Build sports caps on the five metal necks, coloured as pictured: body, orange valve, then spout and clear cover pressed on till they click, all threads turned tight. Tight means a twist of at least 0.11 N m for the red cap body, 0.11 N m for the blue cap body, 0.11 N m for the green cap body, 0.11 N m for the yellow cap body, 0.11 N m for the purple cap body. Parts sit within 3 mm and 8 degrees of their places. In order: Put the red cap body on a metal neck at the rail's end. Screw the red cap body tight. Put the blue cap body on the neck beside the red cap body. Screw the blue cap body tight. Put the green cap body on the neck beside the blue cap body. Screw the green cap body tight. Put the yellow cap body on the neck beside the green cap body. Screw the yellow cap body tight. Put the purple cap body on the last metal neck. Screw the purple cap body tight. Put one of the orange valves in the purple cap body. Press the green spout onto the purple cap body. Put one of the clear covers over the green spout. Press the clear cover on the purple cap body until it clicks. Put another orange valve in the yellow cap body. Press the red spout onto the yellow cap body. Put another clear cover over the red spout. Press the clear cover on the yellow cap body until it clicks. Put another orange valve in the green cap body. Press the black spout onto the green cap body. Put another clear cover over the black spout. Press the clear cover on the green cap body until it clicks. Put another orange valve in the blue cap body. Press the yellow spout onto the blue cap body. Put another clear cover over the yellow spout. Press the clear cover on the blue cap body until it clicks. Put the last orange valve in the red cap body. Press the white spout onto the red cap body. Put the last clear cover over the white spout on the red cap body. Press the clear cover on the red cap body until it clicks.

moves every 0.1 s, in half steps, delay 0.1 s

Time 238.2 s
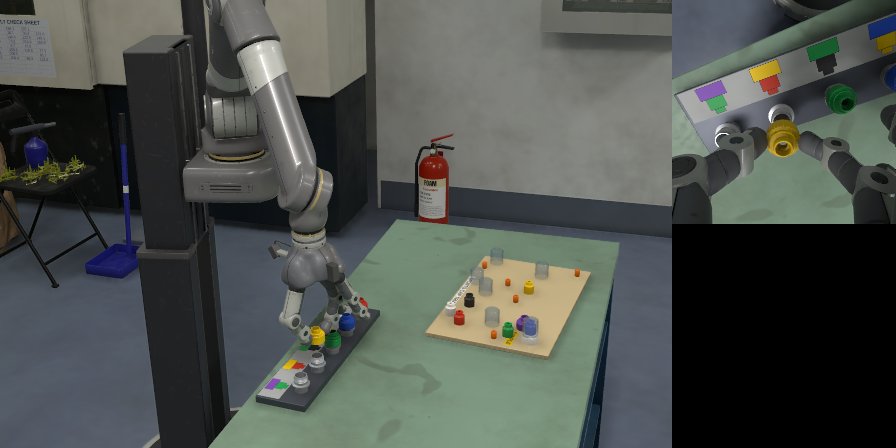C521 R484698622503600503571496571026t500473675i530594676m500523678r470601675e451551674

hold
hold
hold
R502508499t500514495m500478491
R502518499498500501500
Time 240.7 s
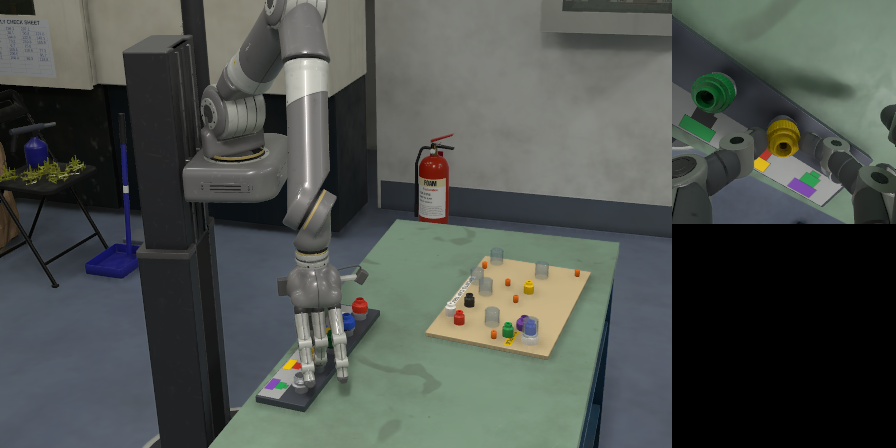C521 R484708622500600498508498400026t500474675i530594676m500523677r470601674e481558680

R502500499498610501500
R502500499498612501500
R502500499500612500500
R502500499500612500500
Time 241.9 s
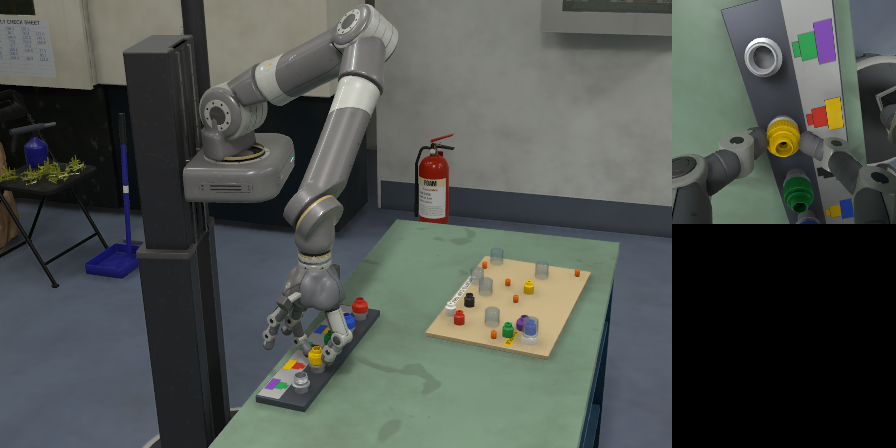C521 R484708622498600502425497567026t500474675i530594676m500523677r470602674e512577693

R500500500500518500500t500498500m500502500
Rt500496500m500502500r500498501
Rt500496500m500503500
Rt500494500i500514493m500506500r500512493
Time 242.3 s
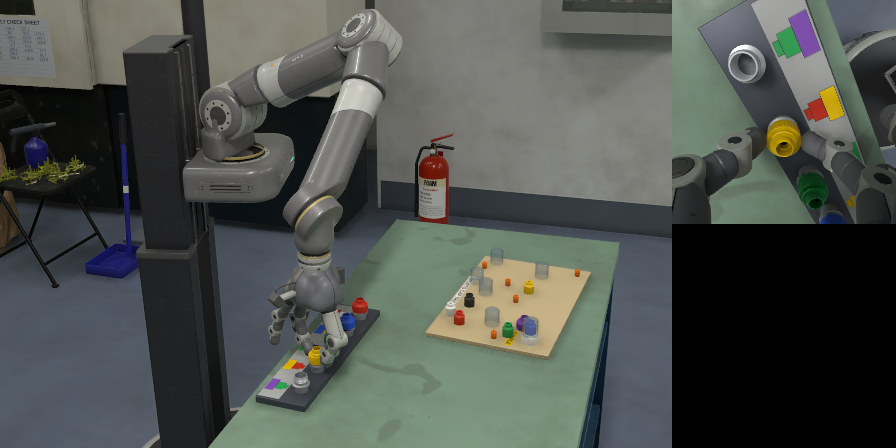C521 R484708622499600502437497578031t500471676i530594676m500526678r470601674e513579694

Rt500496500i500517491m500505500r500515490
R500500500500496500500i500517490r500515489
R500500500500476500500i500516489r500508494
R500500500501452502500i500514490
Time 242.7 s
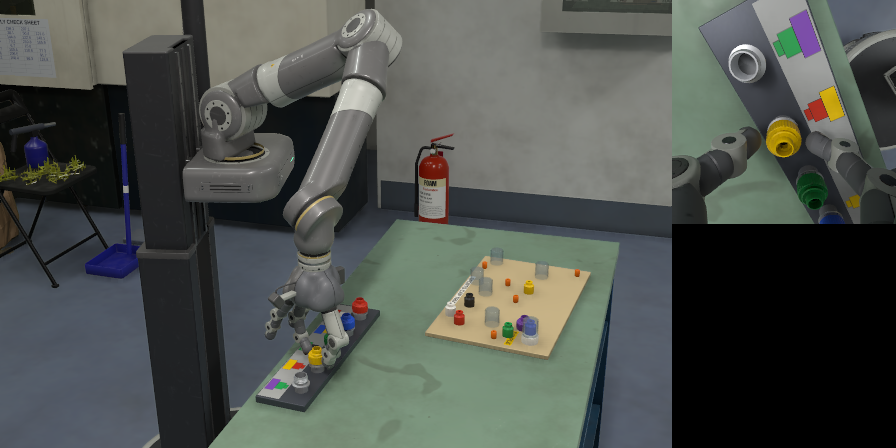C521 R484708622499600502436497577041t500467676i530609668m500531678r470613667e513579694

R500502500501424502500i500511492r500505496
R500502500501402502500r500505496
R500502500500394504500r500505495
R500502500500392504500i500501498r500505495
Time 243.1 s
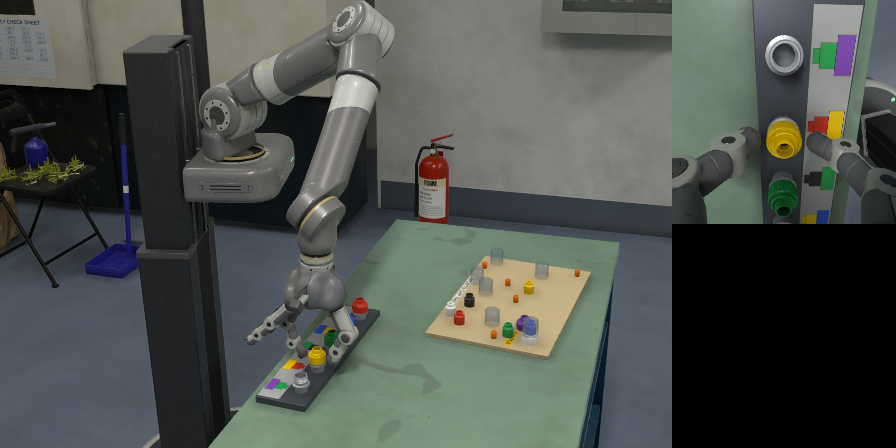C521 R484709622496600502406496532042t500466676i530623658m500531678r470619662e508574692

R501500502500392504500i500502498r500505496
R501500502498392504500i500503497r500503497
R499500503498392501500i500505496
R498500501500392500500r500505496
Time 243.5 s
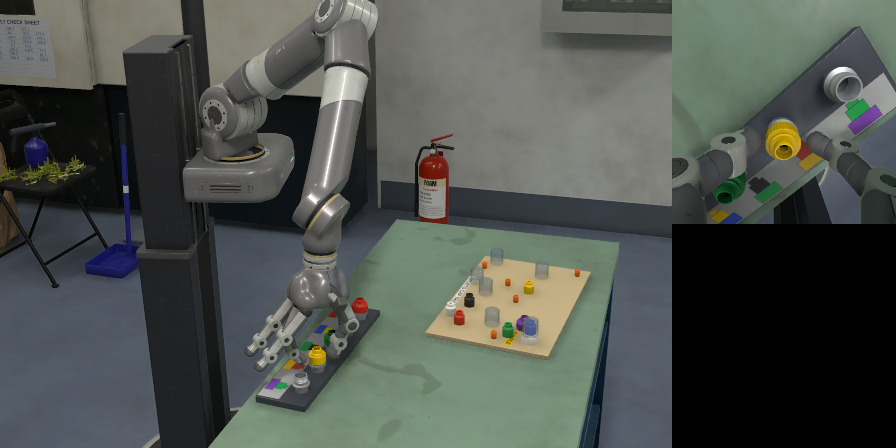C521 R484709622493600496413492452042t500466676i530622660m500531678r470620661e501566689

R497500499500392500500i500502498r500503497
R500500500500392500500
R500498500500392500500r500505496
R498498501500392500500r500503497
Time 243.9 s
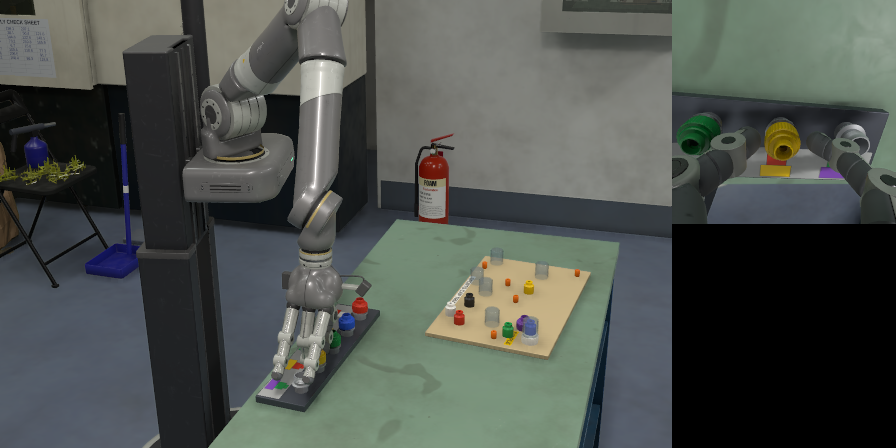C521 R484709622498600492477492403042t500466676i530625657m500531678r470618663e486559683

R497500499500392500500
R499500498502392499500r500505496
R500500500502392499500r500507494
R499500498500392500500
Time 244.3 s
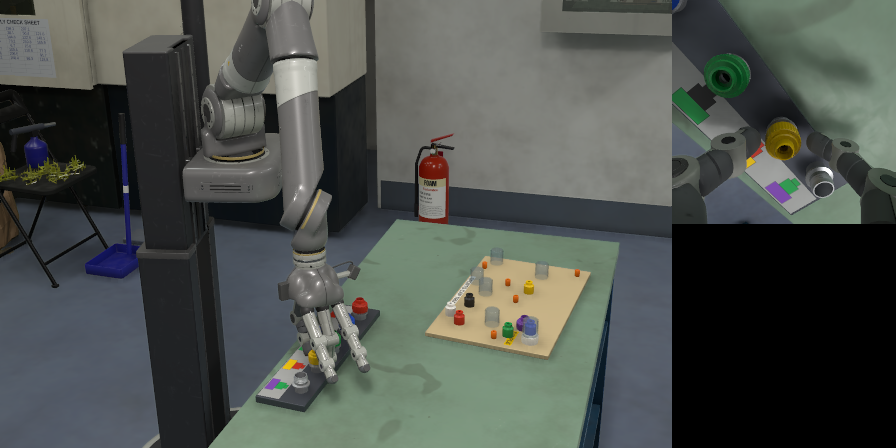C521 R484709622504600494557492418042t500466676i530625657m500531678r470618663e471555676

R500500500500394500500
R500500500502394499500
R499500498502392499500
R499500498500394500500t500503500m500497500
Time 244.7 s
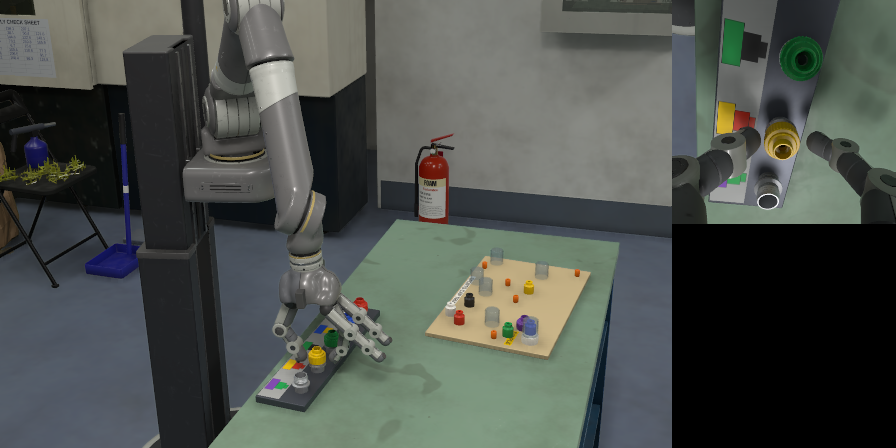C521 R484709622508600499599492486042t500466676i530625657m500531678r470624657e458556670

R500500500500412500500t500504500m500495500
R500500500500432500500t500504500
R500500500500450500500t500504500m500495500
R500500500500466500500t500504500m500495500
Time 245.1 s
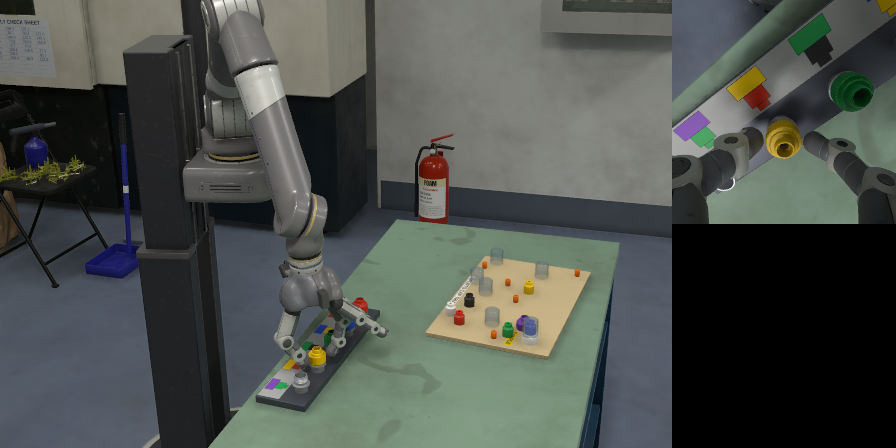C521 R484709622506600504585492552035t500469676i530625657m500528678r470625657e450558667

R501500502500482500500t500504500m500495500
Rt500504500m500501500
Rt500502499m500495498
Rt500510497i500495504m500483494r500497503
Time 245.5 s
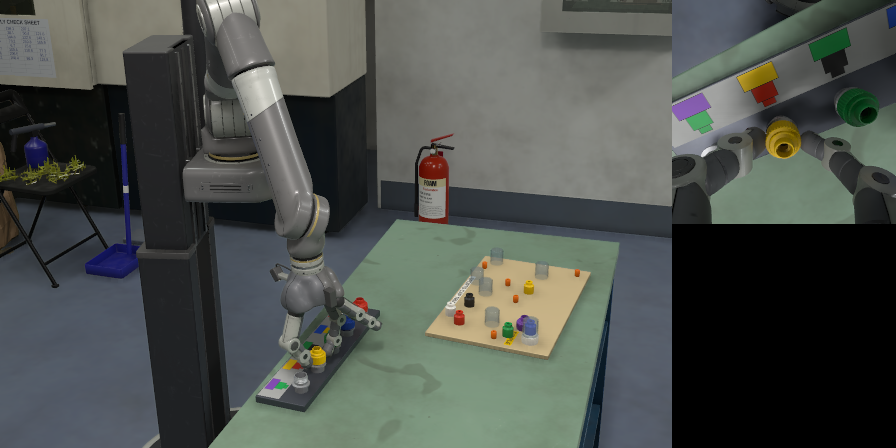C521 R484709622506600505575492566029t500473676i530625657m500525678r470625657e449559666

R500500500502504499500t500517493i500493506m500471488r500493506
R500500500500524500500t500520493i500493506m500469487r500491508
R498500501500550500500i500492506r500492506
R498498501500578500500i500492506r500492506
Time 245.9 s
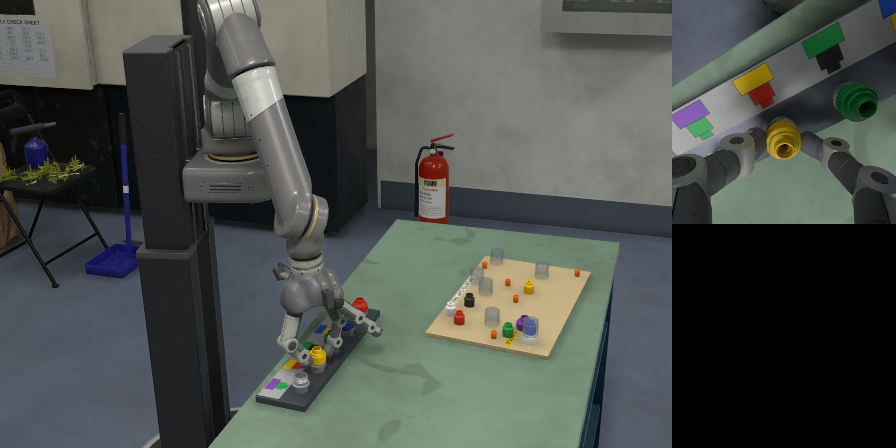C521 R484709622506600504583492555025t500474675i530618663m500522677r470618663e449559666

R499498503500600500500t500519493i500492506r500493505
R501498502500610500500i500492505
R501500502500610500500i500492505
R501500502500610500500i500492504m500470487r500501499
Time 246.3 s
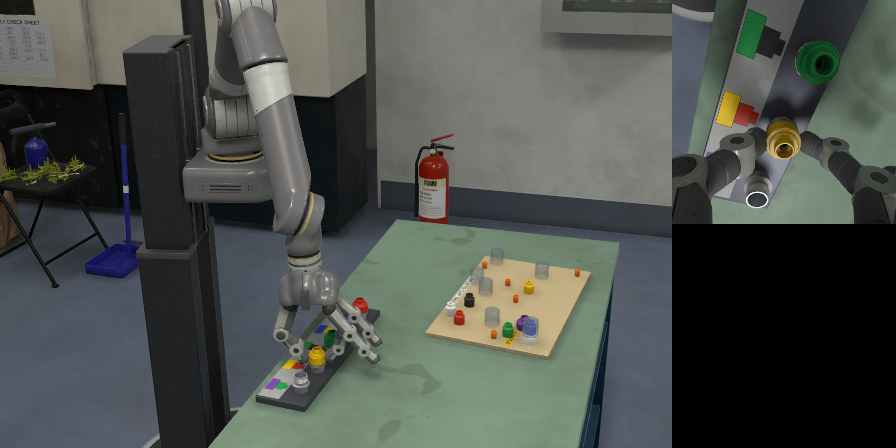C521 R484710622508600499598492483025t500474675i530608670m500522677r470607671e457556670

R501498502500610500500i500492504
R501498502500610500500
R503500501500610500500i500493503
R503500501500610500500
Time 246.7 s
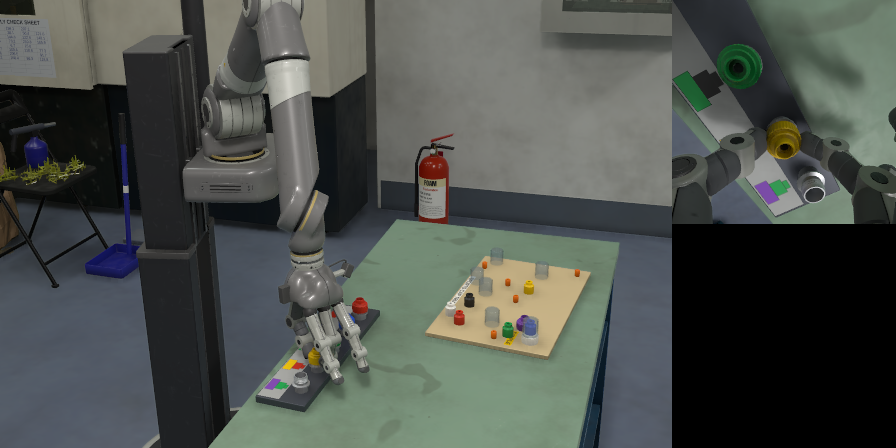C521 R484710622504600494552493415025t500474675i530599674m500522677r470603673e469555675

R503498501498610501500
R503500501498610501500
R503500501500610500500
R502500499500610500500
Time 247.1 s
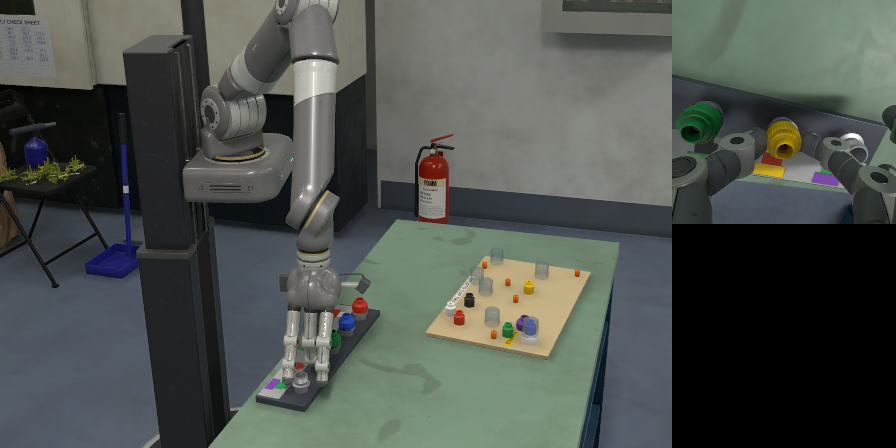C521 R484710622498600493471492405025t500474675i530595676m500522677r470603674e484558682

R502500499500610500500
R502500499501610502500
R502500499501610502500
R502502499500610500500
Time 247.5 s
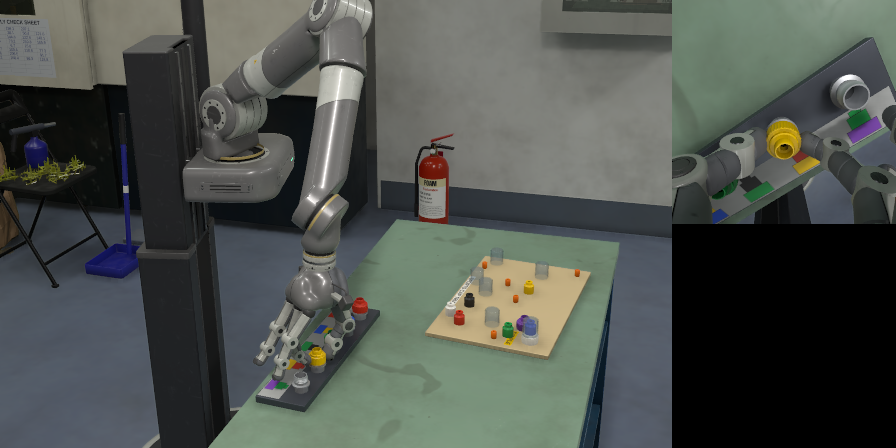C521 R484710622493600497409493459025t500474675i530595676m500522677r470603674e499566688

R501502497500608500500
R501502497501592502500
R501502497501574502500
R499502498500558500500
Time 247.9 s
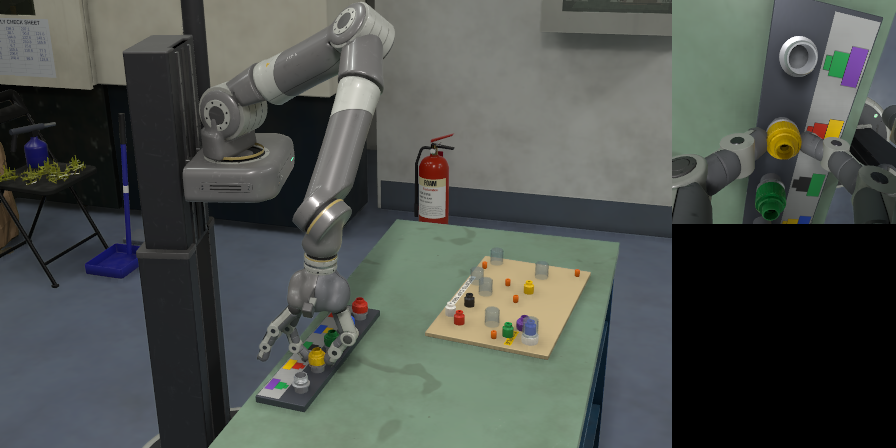C521 R484710622493600503406492532025t500475675i530595676m500523677r470603674e510575692

R499502498500548500500
R499502498500538500500
R499502498500530500500
R499502498500522500500
